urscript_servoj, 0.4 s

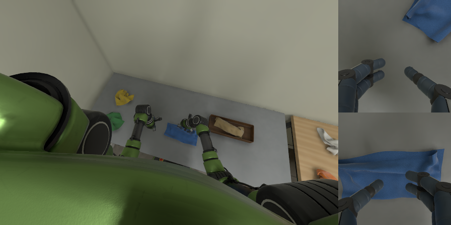R joints -24 -4 83 40 -67 101, 396 -13 880, 0 -1 -100, 0 -100 1, 36, tips 0 -27 145, 12 26 146, -12 25 147. L joints 9 -16 101 16 -105 19, 358 229 912, 31 0 -95, -82 -50 -27, 32, tips 0 25 146, 12 -24 147, -12 -24 147. Torso joints 840. Base. Head 18 66. Camera 89 19 1823, 39 13 -91, 30 -95 0
servoj([-0.4122, -0.0614, 1.4427, 0.6915, -1.1650, 1.7681]) # right
rq_move(182) # right
set_thumb([0.000, -0.027, 0.145]) # right
set_index([0.012, 0.026, 0.146]) # right
set_middle([-0.012, 0.025, 0.147]) # right
servoj([0.1644, -0.2828, 1.7648, 0.2872, -1.8308, 0.3329]) # left
rq_move(190) # left
set_thumb([0.000, 0.025, 0.146]) # left
set_index([0.012, -0.024, 0.147]) # left
set_middle([-0.012, -0.024, 0.147]) # left
set_torso([0.840])
set_base([0.000, 0.000, 0.0000])
set_head([0.3099, 1.1454])

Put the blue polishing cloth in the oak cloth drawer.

servoj([-0.4700, -0.0700, 1.3654, 0.7198, -1.0643, 1.7521]) # right
rq_move(180) # right
set_thumb([0.000, -0.028, 0.145]) # right
set_index([0.012, 0.027, 0.146]) # right
set_middle([-0.012, 0.026, 0.147]) # right
rq_move(189) # left
set_thumb([0.000, 0.026, 0.145]) # left
set_index([0.012, -0.025, 0.146]) # left
